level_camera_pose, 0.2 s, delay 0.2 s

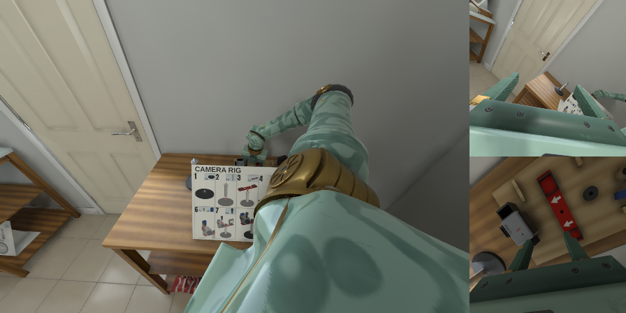R 92 536 601, 0 98 21, 95 7 -32, 61. L -415 303 -154, -27 7 96, 86 -43 27, 110. Base. Head -63 38. Camera 647, 0 62 79, 100 0 0
R523634400500598521595507468061 L396576212473507596586457527110 B500500500 E500500

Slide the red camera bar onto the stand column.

R535646401499597525600501497061 E501500
